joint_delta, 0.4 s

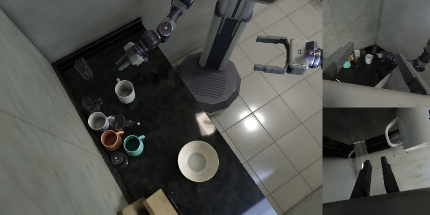R joints -18 9 19 105 26 -37 15, 389 -539 120, 56 -66 -50, 77 64 1, 23. L joints 57 47 -30 123 -50 24 -102, 438 28 572, 2 -99 -16, -99 0 -11, 104. Torso joints 916. Camera 912 -193 1304, -29 -6 -95, -22 98 0

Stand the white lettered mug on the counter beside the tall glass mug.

R513488468436482569503500 L500500500501500500500500
